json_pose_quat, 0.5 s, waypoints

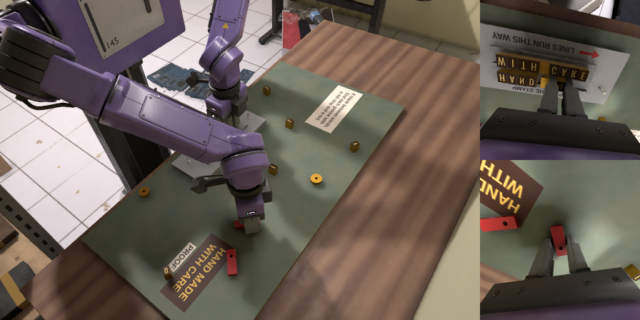R 593 -141 24, 0 0 -100, -76 65 0, 26. L 402 23 49, 0 0 -100, -3 100 0, 13. Camera 871 -423 687, -46 46 -76, 76 64 -8
{"right": {"position": [0.593, -0.141, 0.024], "rotation": [0.001, -0.419, 0.908, 0.000], "gripper": 0.026}, "left": {"position": [0.402, 0.023, 0.049], "rotation": [0.002, 0.017, -1.000, -0.002], "gripper": 0.013}}

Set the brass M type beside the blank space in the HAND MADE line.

{"right": {"position": [0.593, -0.141, 0.025], "gripper": 0.008}, "left": {"position": [0.402, 0.022, 0.049], "gripper": 0.028}}
